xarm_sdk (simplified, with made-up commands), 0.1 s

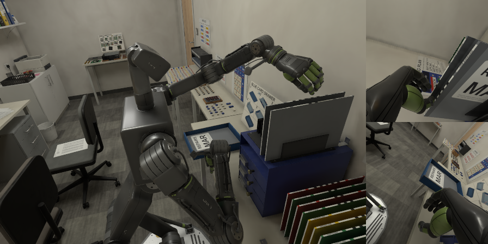R 261 36 113, 0 1 -100, 4 100 1, 32, tips 15 23 124, 21 70 126, 4 71 125, -13 71 122, -27 73 109. L 567 -131 523, 57 -26 -78, 2 95 -30, 18, tips 15 -30 124, 21 -63 125, 4 -63 125, -12 -64 122, -27 -66 110. Base. Camera 59 -716 834, 11 86 -50, 98 -19 -10
right.set_servo_cartesian([261.1, 35.8, 113.1, 179.4, -0.1, 177.9])
right.set_gripper_position(286)
right.move_thumb(15.0, 23.2, 124.4)
right.move_index(20.7, 70.4, 125.5)
right.move_middle(4.0, 70.7, 125.1)
right.move_ring(-12.6, 71.3, 121.6)
right.move_little(-27.4, 73.2, 109.1)
left.set_servo_cartesian([566.7, -130.9, 522.8, -158.7, 33.4, -169.1])
left.set_gripper_position(160)
left.move_thumb(15.2, -30.2, 124.0)
left.move_index(20.9, -63.2, 125.2)
left.move_middle(4.3, -63.3, 125.1)
left.move_ring(-12.4, -64.4, 121.8)
left.move_little(-27.4, -66.4, 109.5)
base.move(0.0, 0.0, 0.0)

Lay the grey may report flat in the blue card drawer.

right.set_servo_cartesian([261.0, 36.3, 112.8, 179.4, -0.2, 177.9])
right.set_gripper_position(284)
right.move_middle(4.0, 71.0, 125.2)
right.move_little(-27.3, 73.1, 109.0)
left.set_servo_cartesian([567.2, -129.2, 520.8, -158.6, 33.5, -169.0])
left.set_gripper_position(165)
left.move_thumb(15.3, -30.0, 124.0)
left.move_index(20.9, -62.9, 125.2)
left.move_middle(4.3, -63.5, 125.1)
left.move_little(-27.4, -66.2, 109.5)
